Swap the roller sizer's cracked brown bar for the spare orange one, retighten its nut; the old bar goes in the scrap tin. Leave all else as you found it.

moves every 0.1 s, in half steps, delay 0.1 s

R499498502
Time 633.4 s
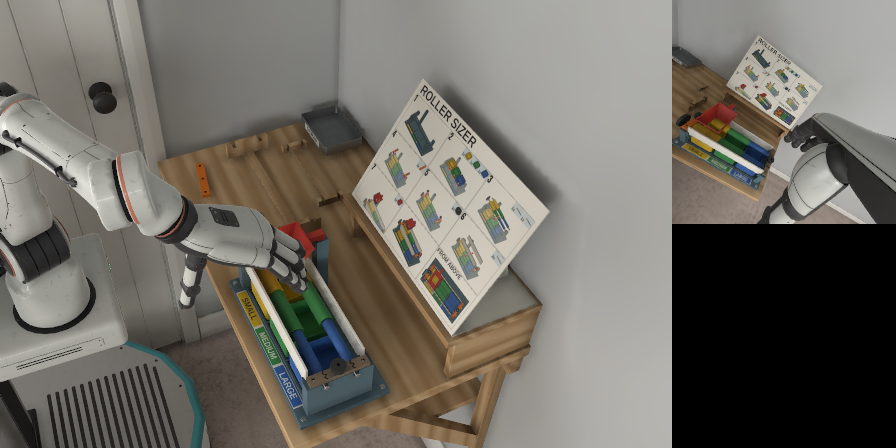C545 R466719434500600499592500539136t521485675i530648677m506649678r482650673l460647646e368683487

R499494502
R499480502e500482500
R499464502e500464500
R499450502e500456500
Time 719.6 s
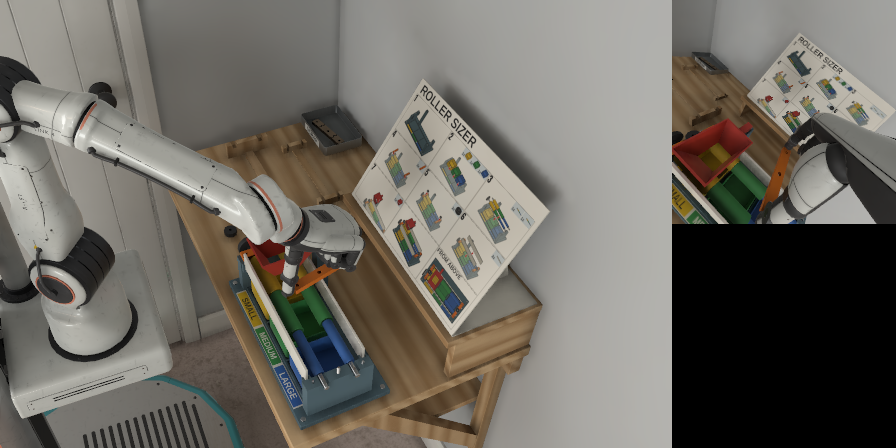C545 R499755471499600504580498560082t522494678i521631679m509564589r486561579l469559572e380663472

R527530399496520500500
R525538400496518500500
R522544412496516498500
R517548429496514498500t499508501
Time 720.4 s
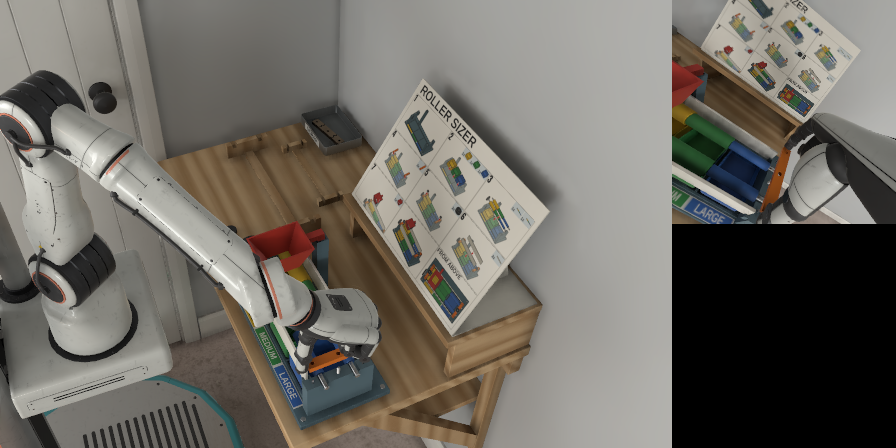C545 R507771439500600502591499542082t521495678i521631679m509564589r486561579l469559572e397663465

R499514497
hold
R500500500
hold
hold
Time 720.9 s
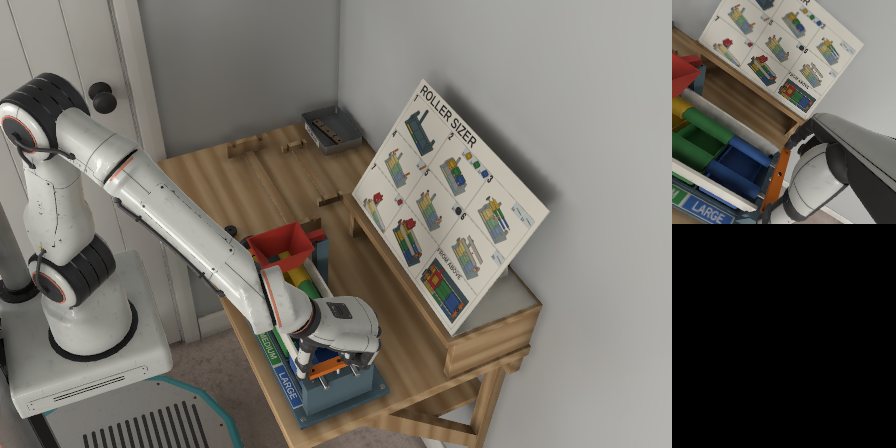C545 R507774439501600501591499542082t521495678i521631679m509564589r486561579l469559572e398663464

hold
hold
R498500504
hold
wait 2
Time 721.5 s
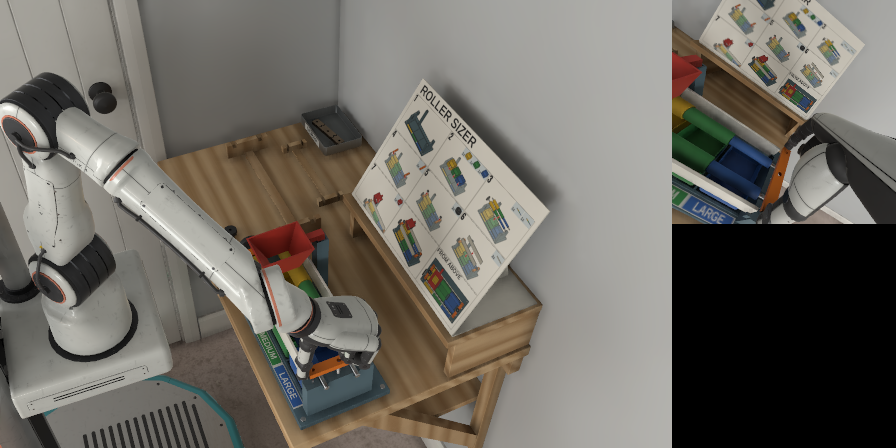C545 R507774439501600501591499542082t521495678i521631679m509564589r486561579l469559572e398663464

R498500499502500501500
R498504499504500502500
R498508499506500502500
R499508497507500503500
R499508497506500502500t501508501
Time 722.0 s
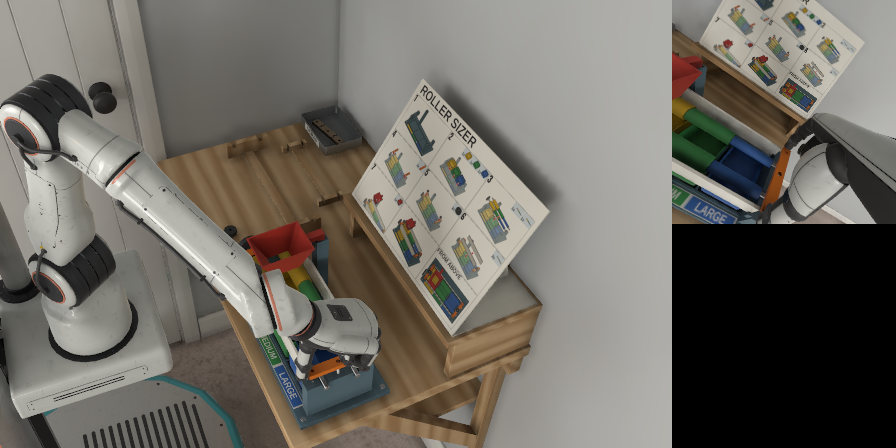C545 R507776439499600503591499542082t521495678i521631679m509564589r486561579l469559572e400664463

R498508499
R499508502
R499508502
R499510502
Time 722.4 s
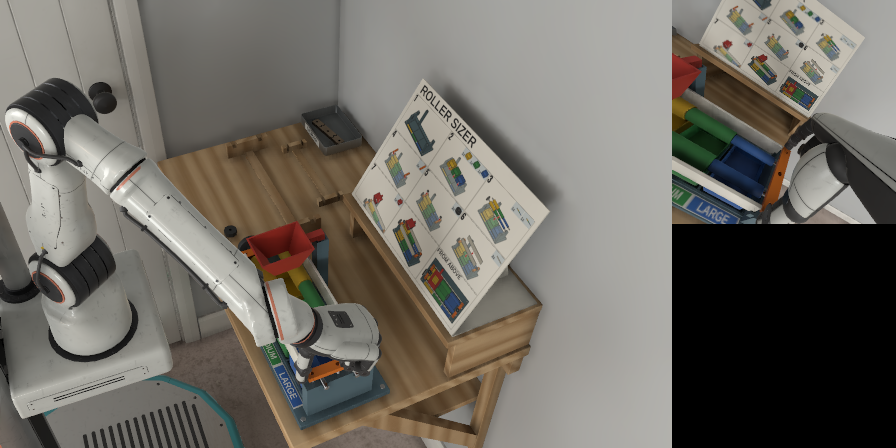C545 R507777439498600506591499542082t521495677i521631679m509564589r486561579l469559572e402664462

R498508499
R498508499
R497508501
R499510502
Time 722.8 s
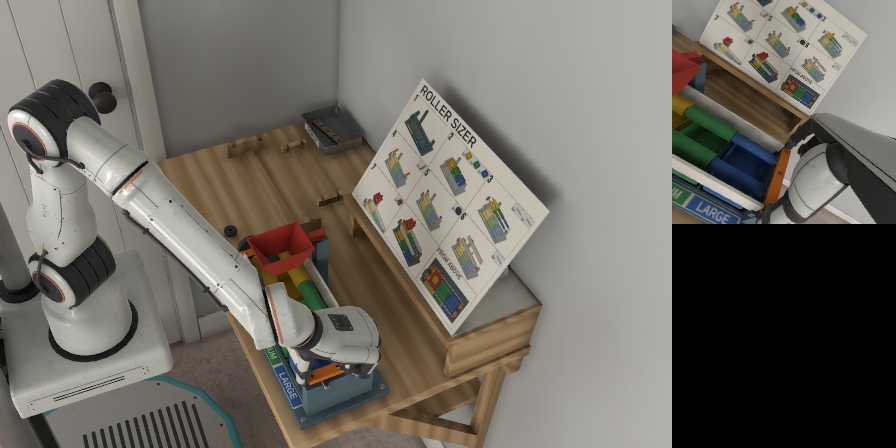C545 R507780439498600506591499542081t521495677i521632679m509564589r486561579l469559572e403664461

R499508502
R498508499
R498508499
R497508501
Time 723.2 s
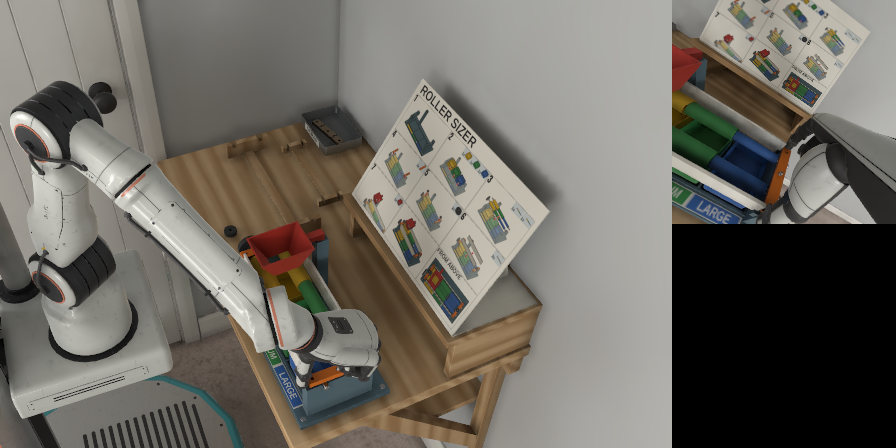C545 R507782439498600506591499542081t521495677i521632679m509564589r486561579l469559572e404665461

R499498502
hold
hold
hold
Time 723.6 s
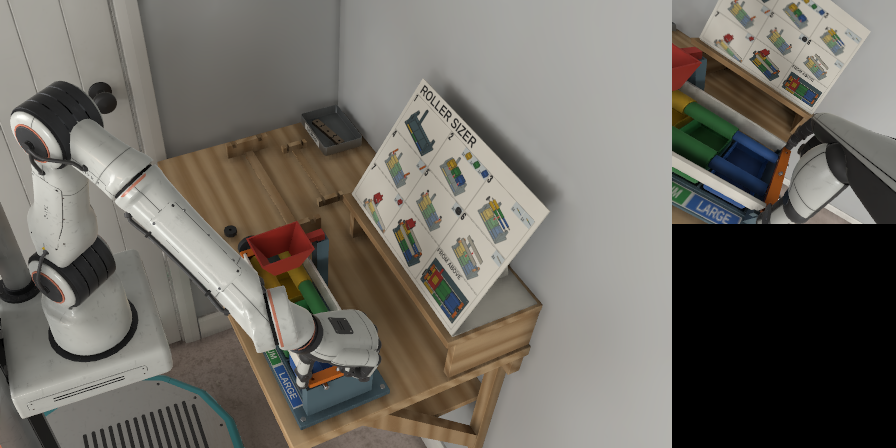C545 R507782439498600506591499542082t521495677i521632679m509564589r486561579l469559572e404665461

hold
hold
Rt501506501i500494500
Rt500502500i500498500
Rt500499500i500501500
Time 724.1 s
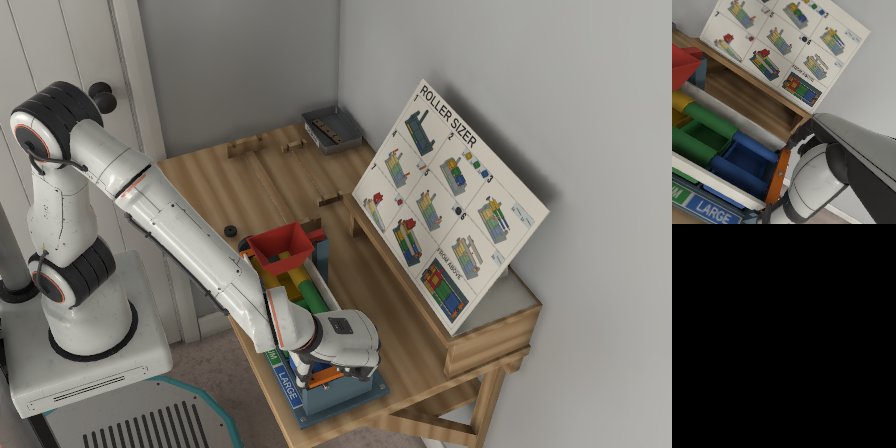C545 R507782439498600506591499542082t521495677i521632679m509564589r486561579l469559572e404665461

Rt500499500i500502500
Rt500498500i500502500
Rt500498500i500502500
Rt500494499i500509500m500499503r500499502l500499502
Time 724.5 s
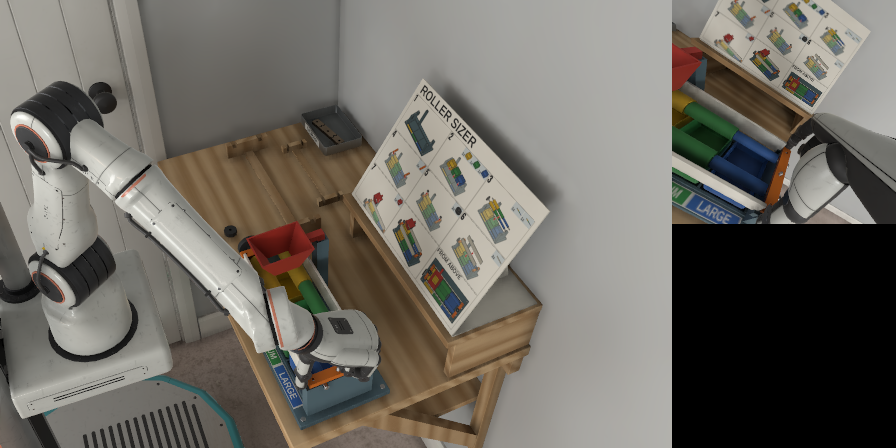C545 R507782439498600506591499542085t521493677i521634678m509564589r486561579l469559572e404665461

Rt500494499i500511499m500499508r500498506l500499504
Rm500499508r500498505l501497508
Rt501500500m500500509r500498509l501499506
R498496499t501500500i501502499m500499508l500499503
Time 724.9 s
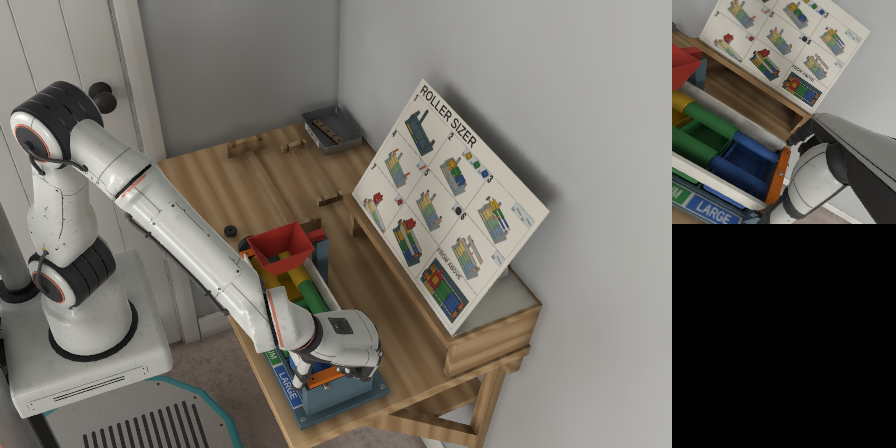C545 R507782439498600506591499542096t521486676i521645677m509563596r486559584l469557576e404665461

R498484499i500501500r500499507l500500502
R497470501m499499503r500500503l500500502
R498454506i500503499r500500503l501500502
R496448509m500500501l501500502
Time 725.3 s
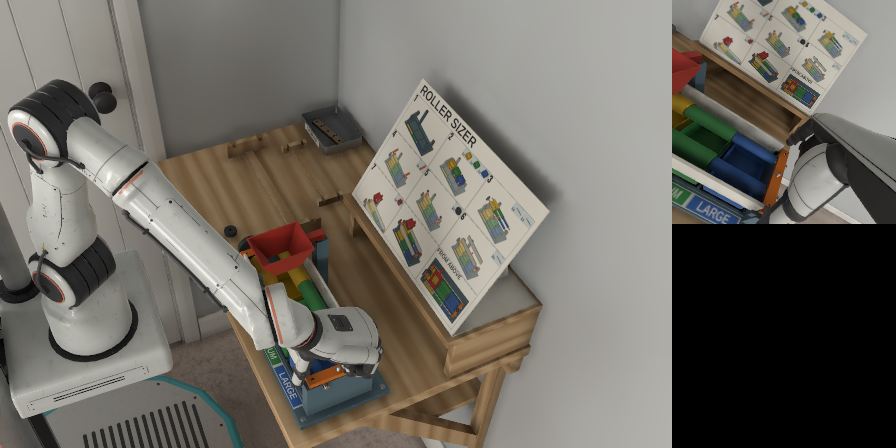C545 R507779439499600506591499542096t521486676i521645677m509562604r486557592l469557581e402664461

R492456514l501500502
R488470519
R489482517l500499502
R493486512
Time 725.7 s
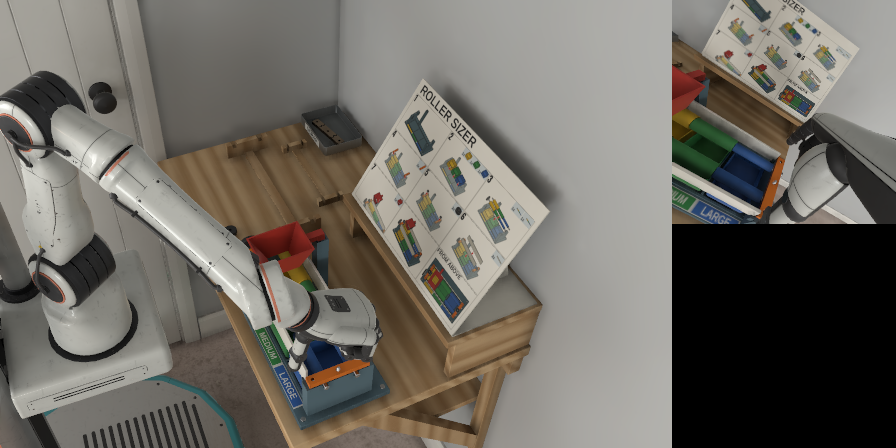C545 R505770442499600506591499542096t522486676i522646677m509562605r486557594l470557583e396663465

R497494507
hold
hold
hold
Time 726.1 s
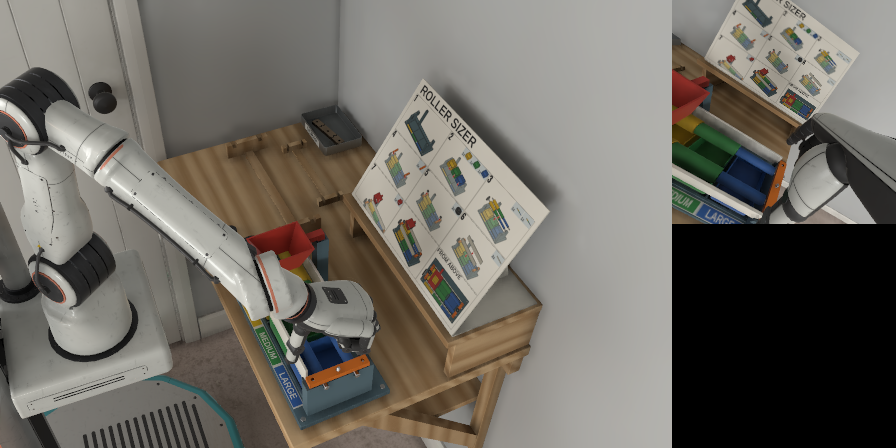C545 R504768443498600506591499542096t522486676i522646677m509562605r486557594l469555585e395663466

R498498499
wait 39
Ri501501500m500500505
Rt500499500i505501500m498504527
Ri509502500m498533558
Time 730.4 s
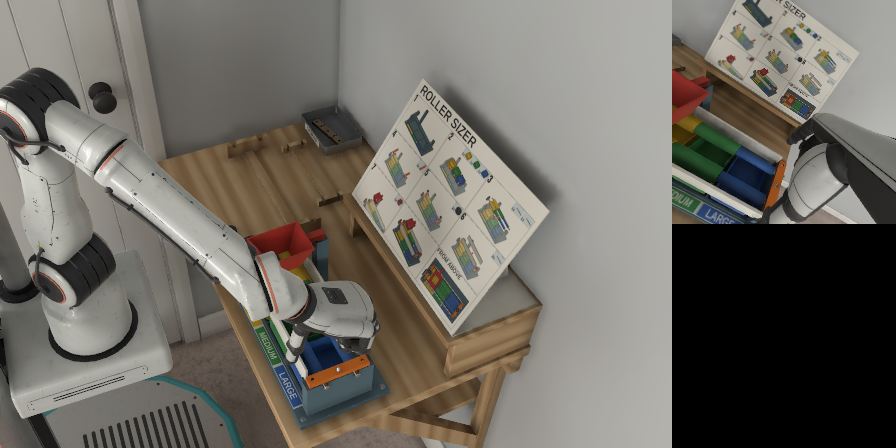C545 R504768443498600506591499542097t522486676i522647677m509561609r486557594l469555585e395663466

Rt500499500i509502500m500565561
Rt500499500i507504499m502569539
Rm502553512
Rm501528502
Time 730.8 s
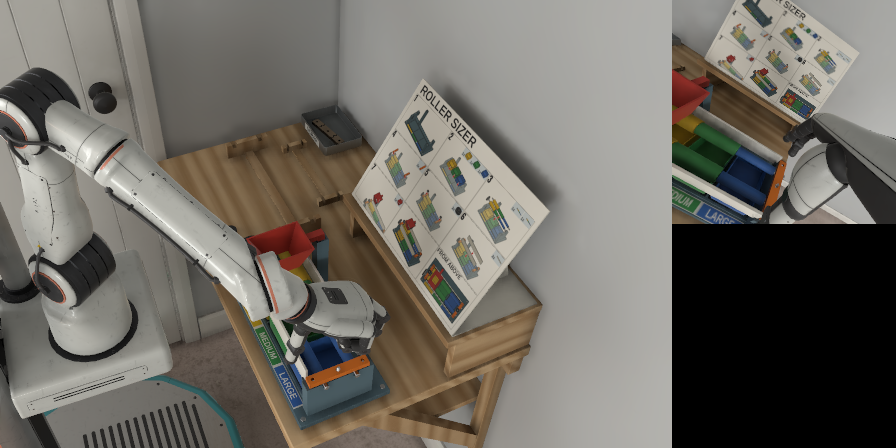C545 R504768443498600506591499542133t521485675i533648677m509630678r486557594l469555585e395663466

Rm500513500
hold
hold
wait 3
R498484506500502500500t500508502i500494501m500497500
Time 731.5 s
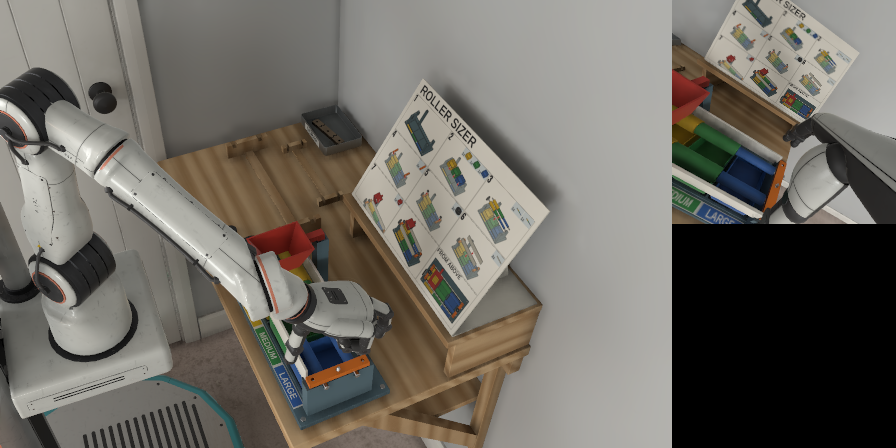C545 R504768443498600506591499542136t522484675i534649677m509649678r486557594l469555585e395663466

R496466514499506502500t500514501i500488501m500491500
R495454533499510502500t500515501i500486501m500488500
R492450551498514504500t500511500i500489500m500488500
R488452571498516506500t500511500i500489500m500488500
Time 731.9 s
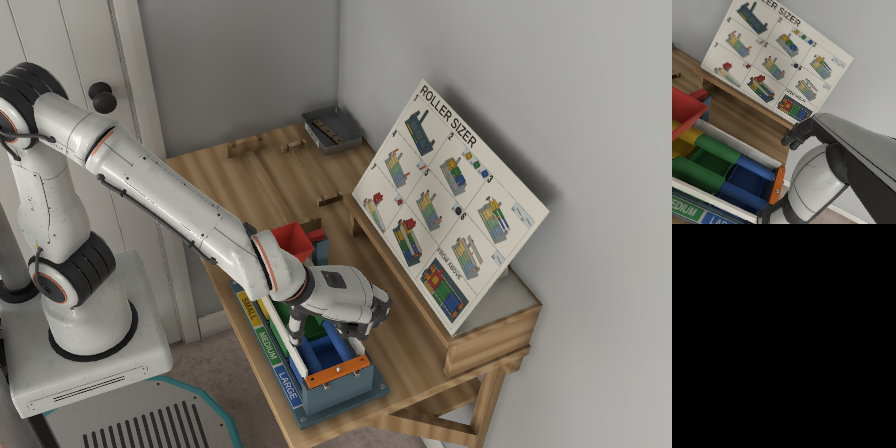C545 R503761448498600506593500536115t522500677i534634678m509638678r486557594l469555585e390662469

R484454584496518509500t500512500i500489500m500488500
R482462594495522511500t500512500i500489500m500488500
R480468594495522511500t500511500i500489500m500488500
R478474595496522514500t500510500i500489500m500488500
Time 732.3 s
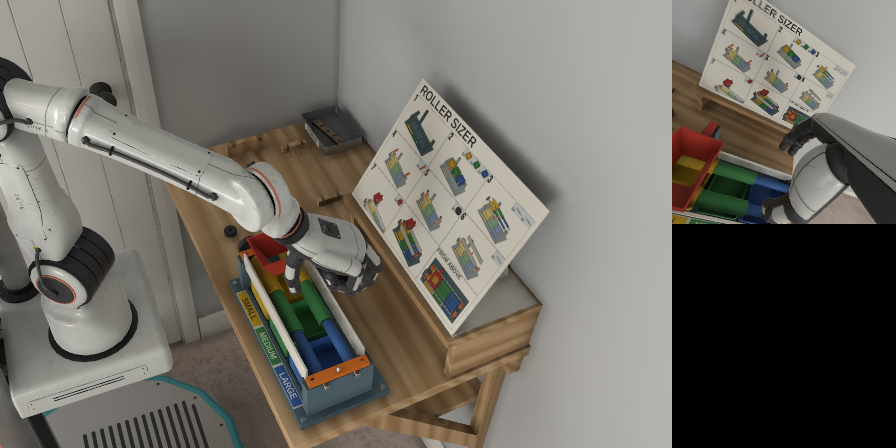C545 R500752466492600503597508522086t522514677i534620678m509623678r486557594l469555585e377663473

R473478595498524514500t500509500i500488500m500488500
R470484593501526513500t500509500i500488500m500488500
R466488592501526513500t500509500i500494500m500488500
R462492590499526513500t500508500i500494500m500495500
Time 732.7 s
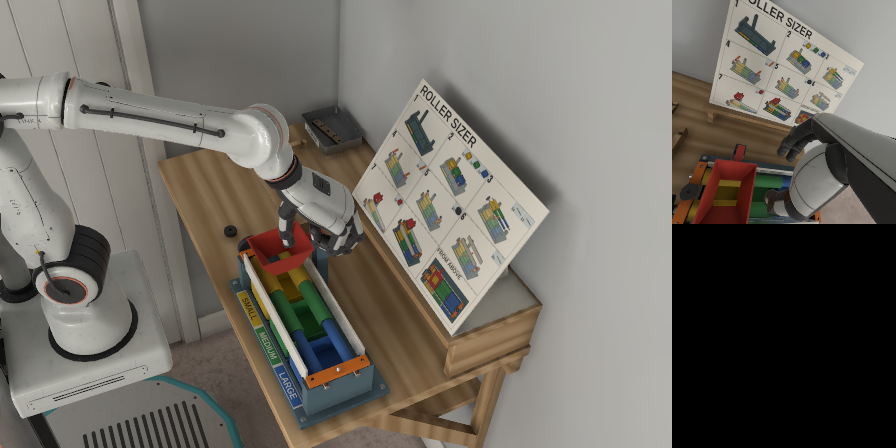C545 R493748487483598504598517503059t522526677i534605678m509607678r486557594l469555585e370664470

R458498589500526511500t500503500m500496500
R456504585501526507500t500499500i500498500m500499500
R450508583502526505500t500503499i500497499m500496499r500500498l501500499
R444512583501528503500t500502500i500499500m500499500r499500500l501500500
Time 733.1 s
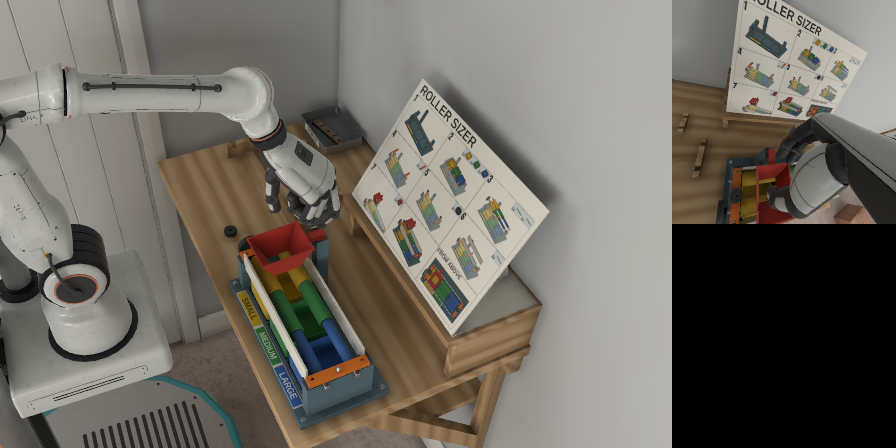C545 R483747506478597507596523484050t522530677i534601678m509602678r486557594l469555585e370664465

R442518582500528500500
R439524579499526497500i500501500r500500501
R436530575497526497500
R437538569496526494500
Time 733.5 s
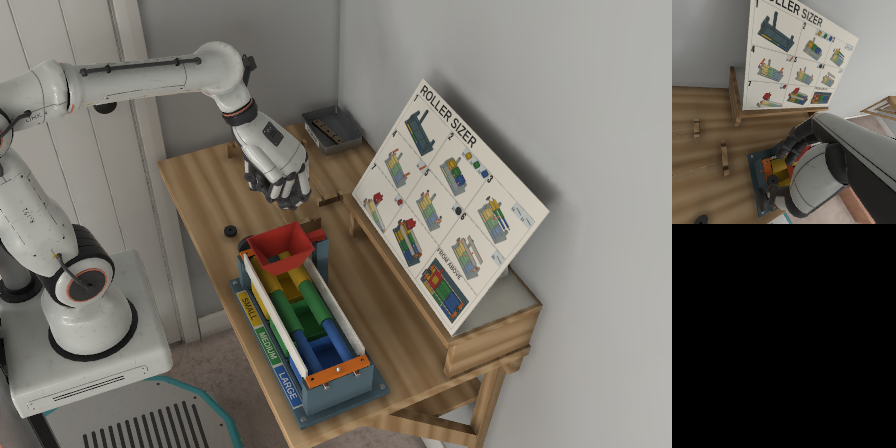C545 R471752524482598510591520464047t522532677i534600678m509601678r486557594l470555585e372664459

R438544565495526491500
R437554563495526491500
R439562559492526492500
R444572550492524494500
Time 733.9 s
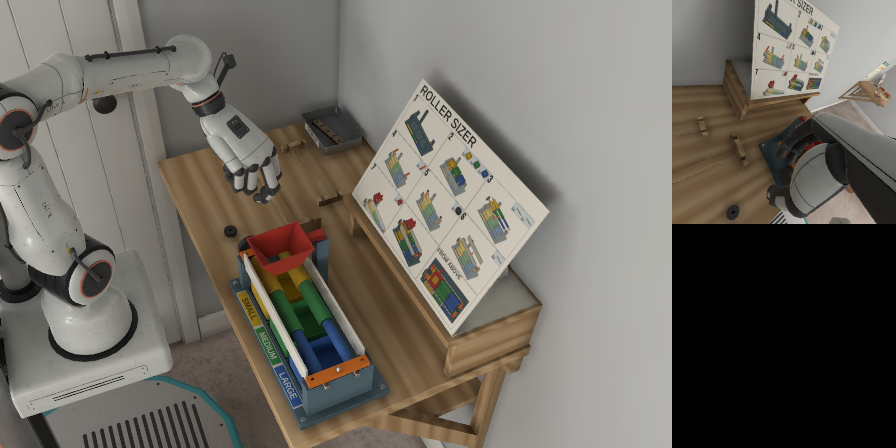C545 R457762538493599508583510445047t522532677i534601678m509601678r486557594l470555585e380663461

R452578543493522495500
R459586535495522496500
R466590529495522496500
R477586519496518498500
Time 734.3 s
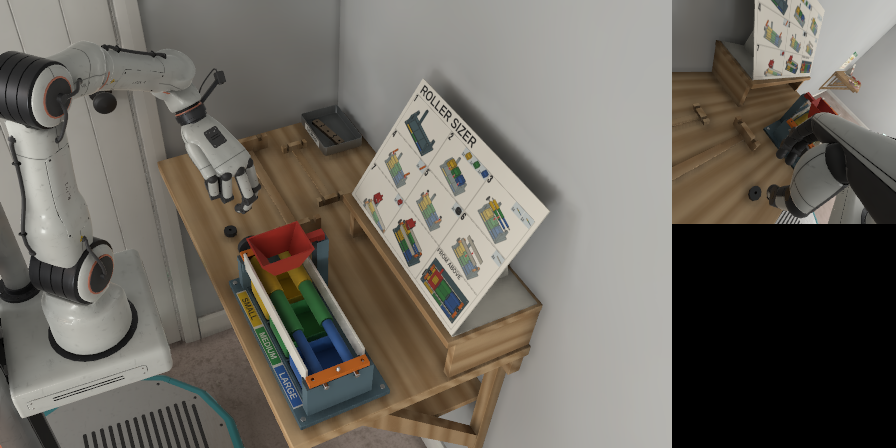C545 R448779548500600502573502431047t522532677i534601678m509601678r486557594l470555585e389663478

R487578510497514501500
R494562504501510503500
R497548501501508503500
R499534497
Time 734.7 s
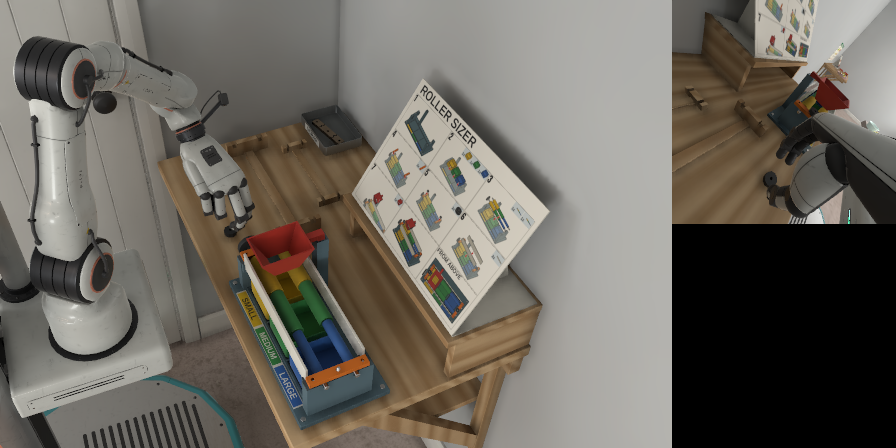C545 R445795550501600500566500425047t522532677i534601678m509601678r486557594l470555585e394666494

R499522497502502501500
R499508497
hold
R501498498
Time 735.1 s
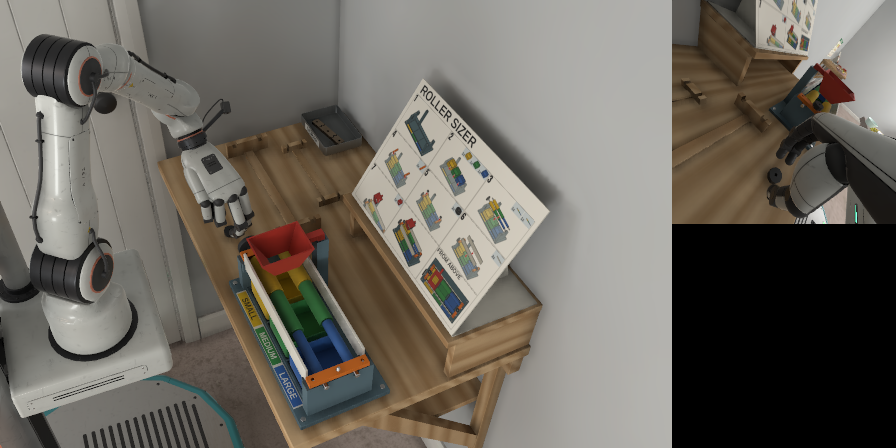C545 R445799550500600500564500423047t522532677i534601678m509601678r486557594l470555585e395667498

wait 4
R502500496
hold
hold
R499498497
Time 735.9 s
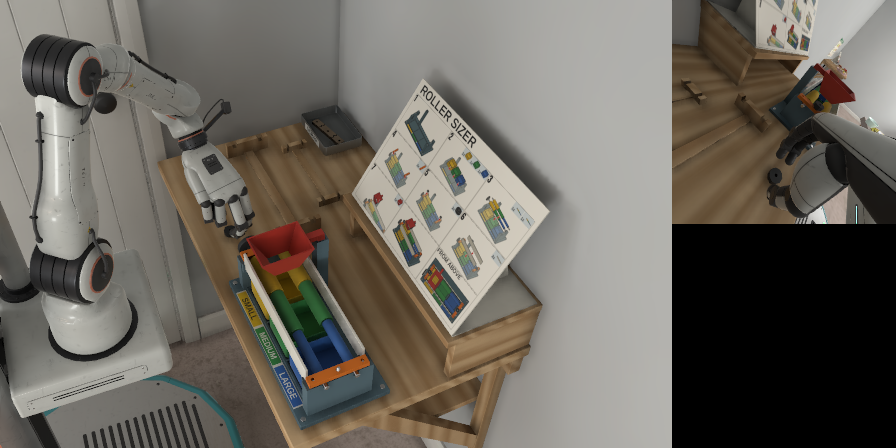C545 R445799550500600500564500423047t522532677i534601678m509601678r486557594l470555585e395667498

hold
R499500497t500502500m500499500
R497504497t500506499i500498500m500497499r500500498l500500499
R495508496t499503500m500498500r500500499l500500501
R497508497t500502500i500499500m500499500l501500500
R499508497t500505499i500498499m500497499r500500498l500500498
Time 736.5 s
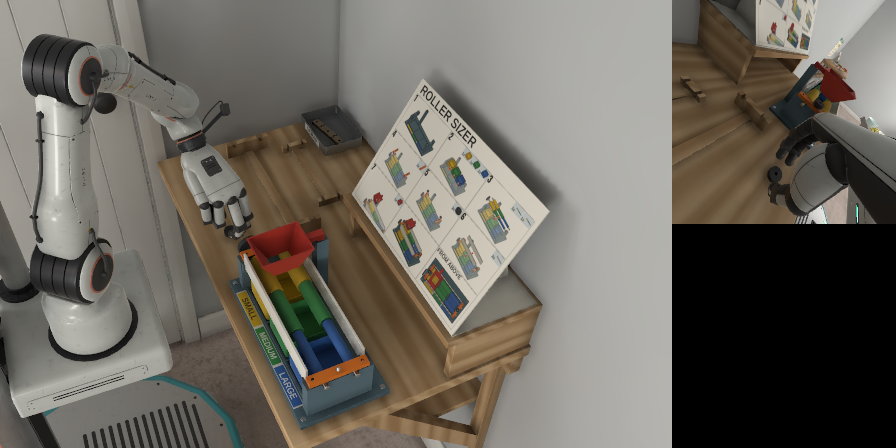C545 R444800550500600500564500423041t521536677i534599678m509599678r486557593l470555585e395667498

R501508498t500499500i500499500m500499500r500500501l501500500
R501508498l500500501
R501508498
R499508497
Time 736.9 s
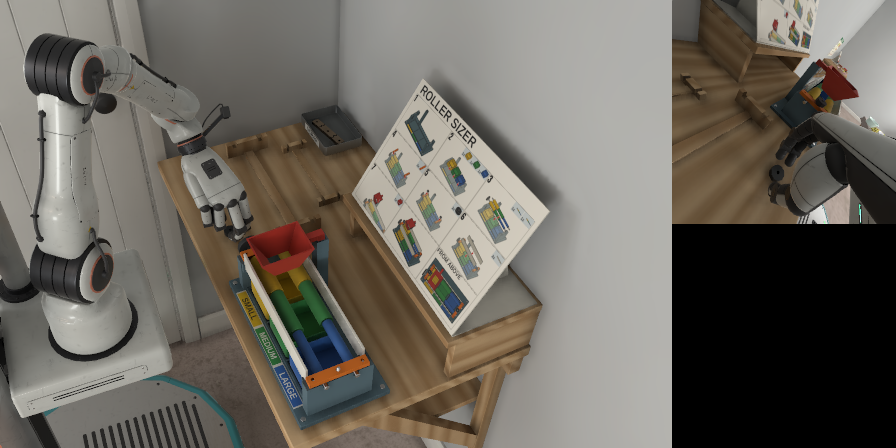C545 R444802550500600500564500424041t521536676i534598678m509597678r486557594l470555585e395668500

R499508497
R501508498
R501508498
R501506498
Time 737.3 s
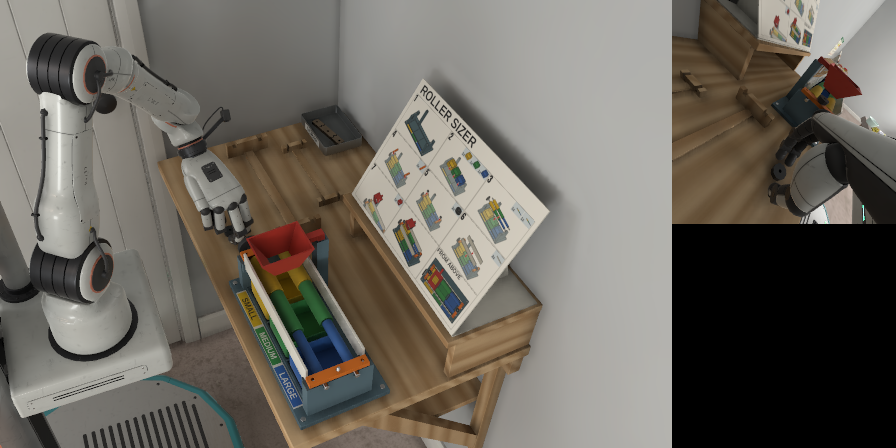C545 R444805550500600500564500423041t521535677i534598678m509598678r486557594l470555585e396668501

R499506497
R499508497
R501508498
R501498498
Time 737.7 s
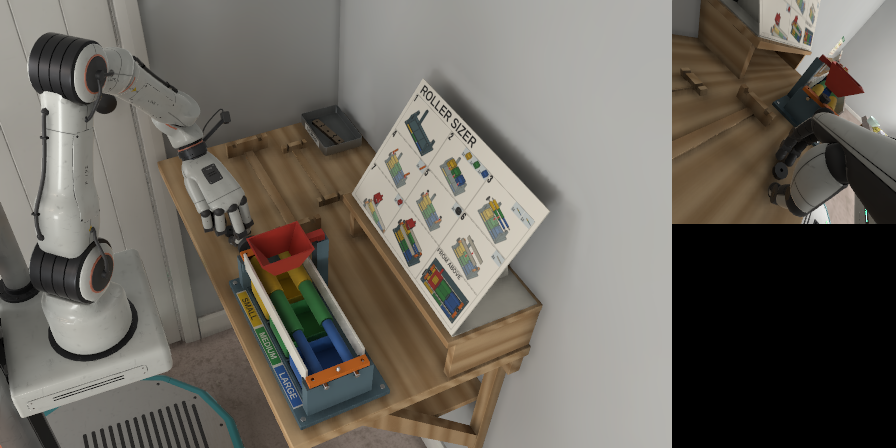C545 R444806550500600501564501424041t521536676i534598678m509597678r486557594l470555585e396669502

hold
hold
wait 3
Rt500505500i500496500m500495500
Rt500511500i500490500m500490500
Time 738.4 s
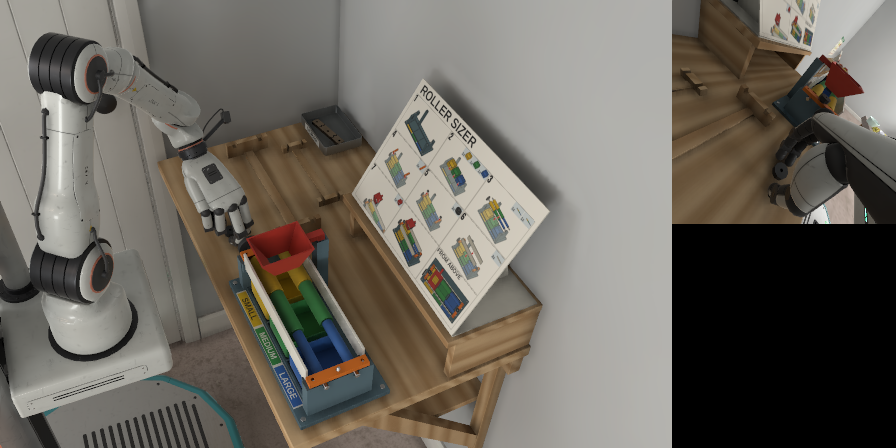C545 R444806550500600501564500424041t521535677i534598678m509597678r486557594l470555585e396669502

R501496498498500499500t500512500i500489500m500488500
R502494496t500501500i500499500m500499500
R501488498t501506498i500498499m500498499r500500498l500500498
R499484497t501514496i499495498m500495497r500500496l501500496
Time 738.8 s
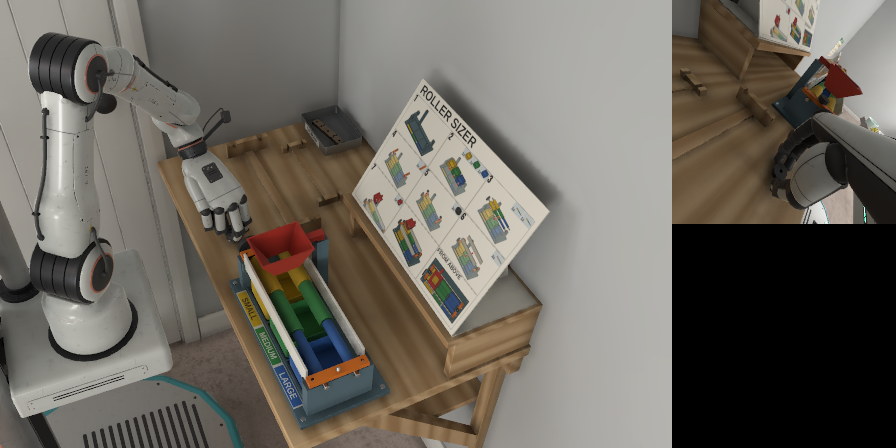C545 R444805550500600500564499423024t521543677i534589678m509588678r486557594l470555585e396669502

R499480497t502519495i499490498m500490497r500500496
R501480498t501511497i499494499m500494498r500500496l501501496
R501486498t500506498i499496499m500496499r500500496l501501496
Rt498488504i501504502m500504503r500500505l500500504
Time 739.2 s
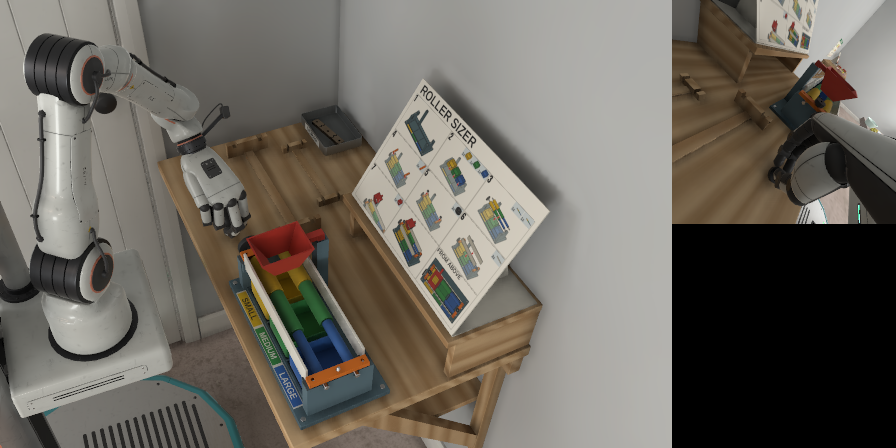C545 R444801550501600500564499424000t523560672i533582676m509580675r486557589l470556581e395668499

Rt499489504m500504503r500500506l500499505
Rt499489504i501505502l500499505
Rt500495501i500501500m500503500
R501492498t500491501i500506500m500508500
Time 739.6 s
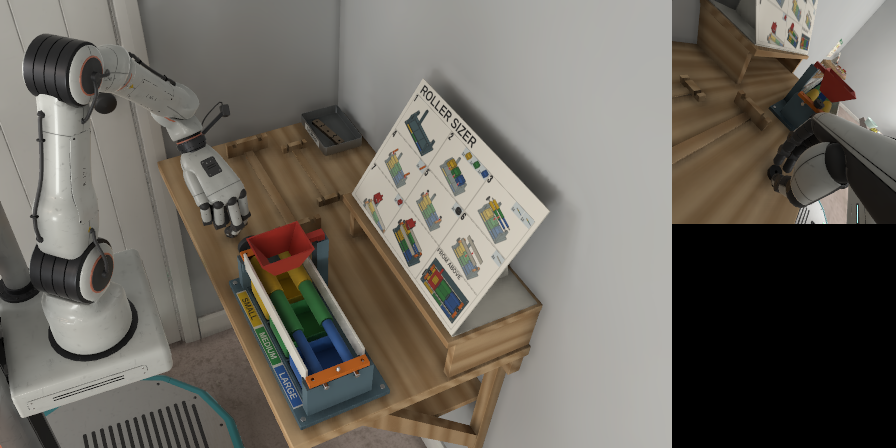C545 R444801550501600500564499424014t522550676i534586678m509584678r486557593l470555584e395668499

R501486498t500487500i500511500m500513500
R501486498t500486500i500514500m500514500
Ri500509500
hold
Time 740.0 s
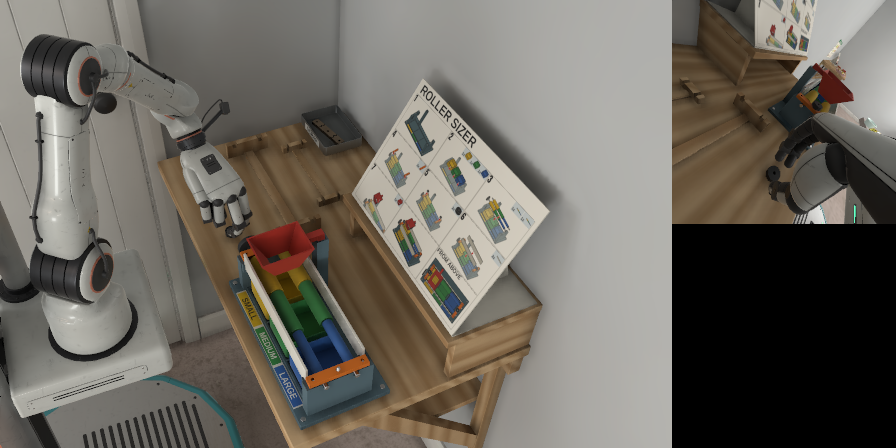C545 R444799550500600500564499424039t521536677i533597678m509597678r486557594l470555585e395667498

hold
Rt500503500i500499500
R501502498i500499500
R502506496t500508499i500497500m500498500r500500498l500501498
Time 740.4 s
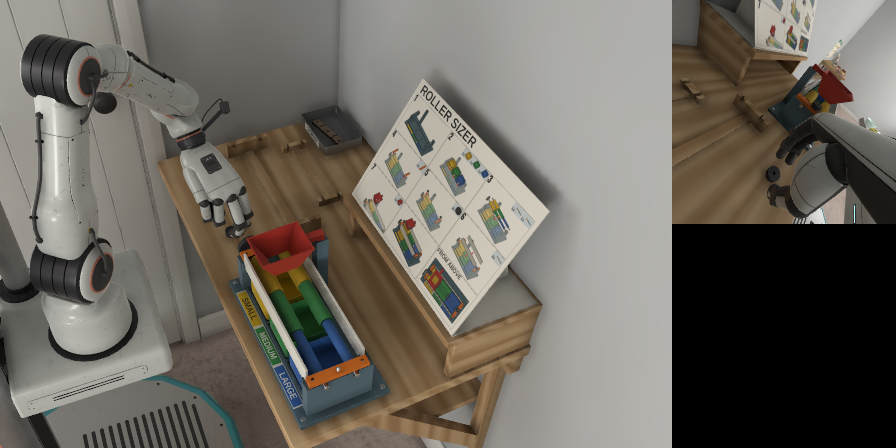C545 R444799550501600500564499424045t521534676i533600678m509601678r486557594l470555585e395667498

R503508497t500501500i500498500m500497500r499500500l500501500
R503508497t500504500i500498500m500498500l500500499
R503508497t500497500i501500500r500500501l500500501
R502508496t500498500i501500500m500499500
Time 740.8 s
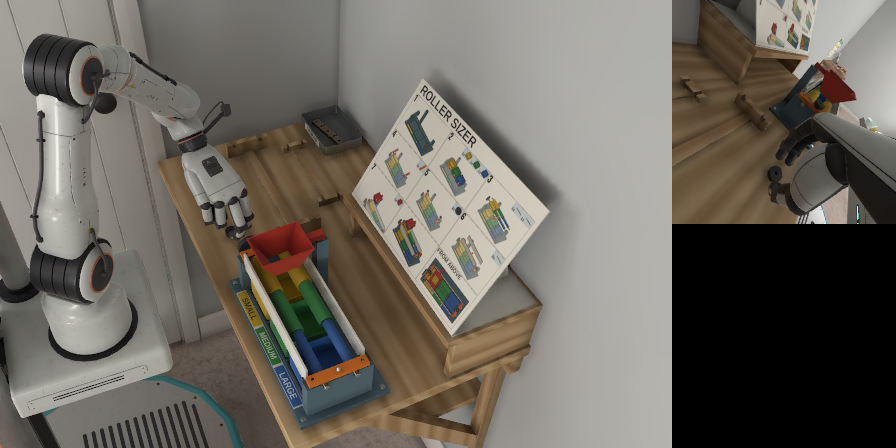C545 R445801550501600500564499424038t521538676i533597678m509599678r486557593l469556584e395668499

R499508497i500501500
R499508497i499500500
R501508498
R501508498
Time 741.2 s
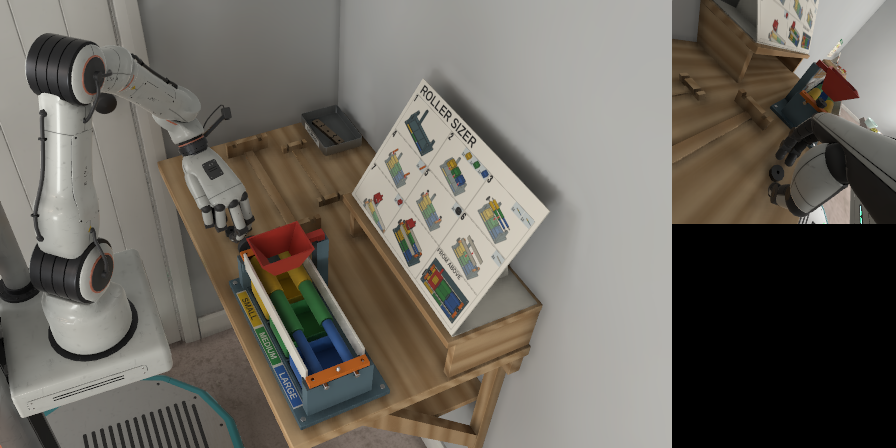C545 R445803549501600499564499424040t521536676i534598678m509598677r486557594l469556585e396668500

R501508498
R499508497
R499508497
R501508498
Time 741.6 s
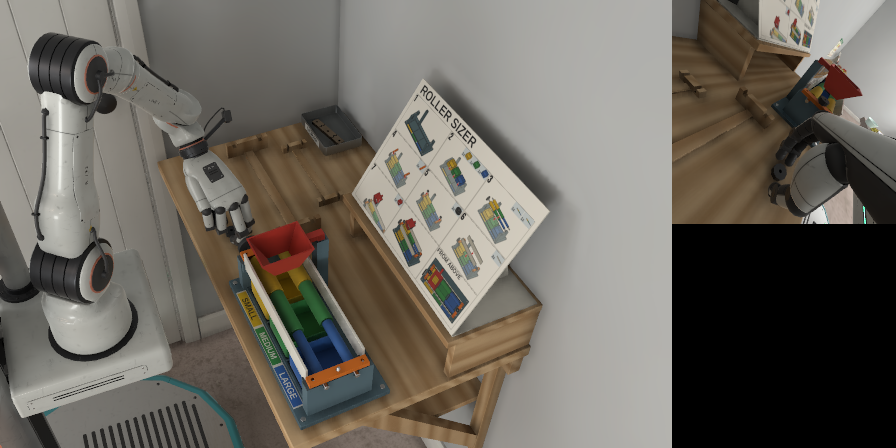C545 R445805549501600500564499423040t521536676i533598678m509598677r486557594l469556585e396669502

R501508498
R501498498
hold
hold
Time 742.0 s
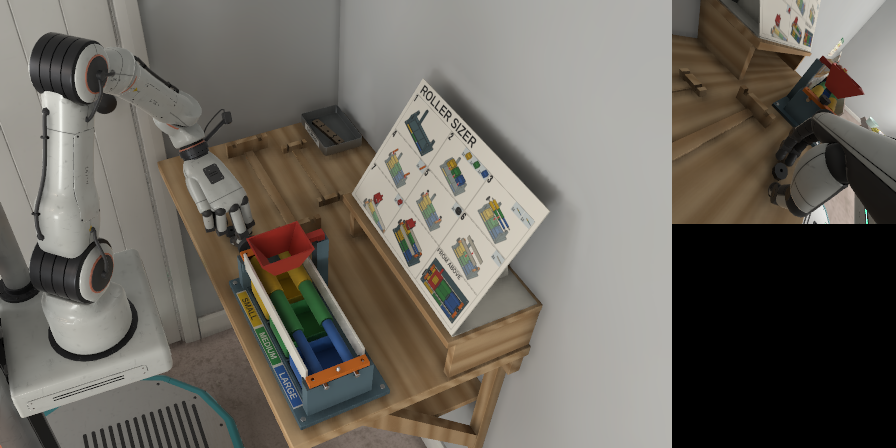C545 R445805549500600500564500424040t521536676i533598678m509598677r486557594l469556585e396669502

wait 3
Rt500499500
Rt500505500i500494500m500495500
Rt500511500i500489500m500489500
Ri500488500m500489500
Rt500508500i500495500m500496500
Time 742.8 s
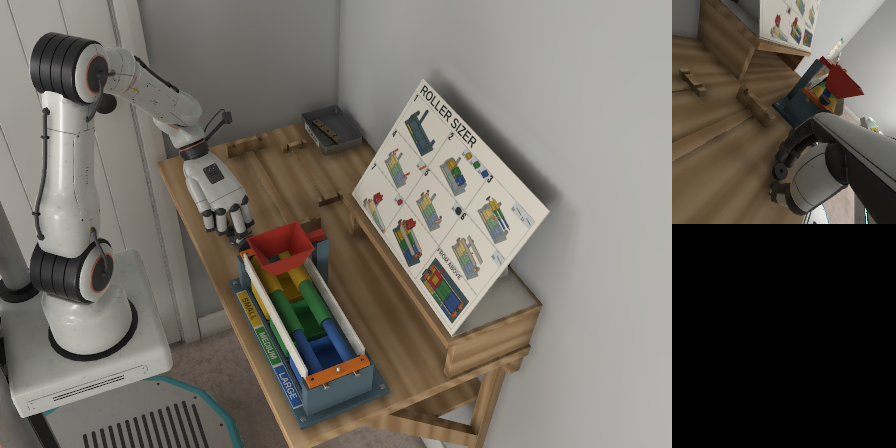C545 R445805549501600500564499424030t521540676i533592678m509592678r486557594l469556585e396669502

Rt500499500i500499500
Rt501506498i499497499m500498499r500500498l501500499
Rt502512496i499493497m500493497r500500496l501501496
Rt502517495i499491497m500492497r500500496
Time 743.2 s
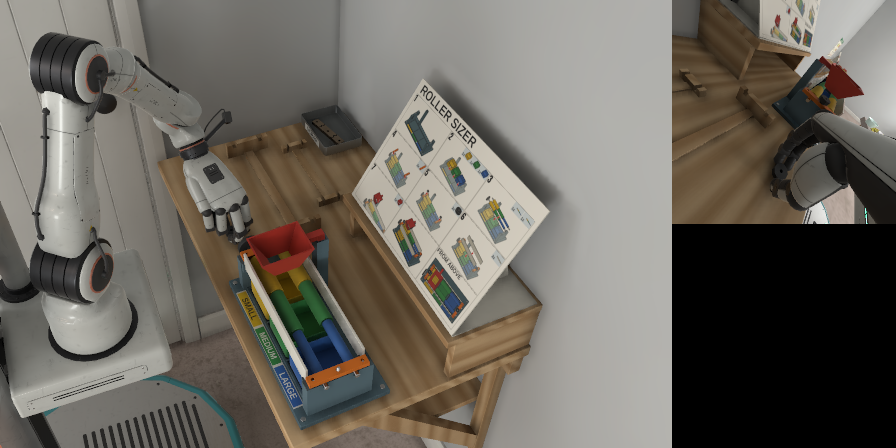C545 R445805549501600500564499423023t521544676i534588678m509588678r486557593l470556584e396669502

R499498497i499491497r500500496l501501496
R499494497t501516495i499490497m499492497r500500496l501501497
R501490498r500500496l501501497
R501486498r500501496l500501497
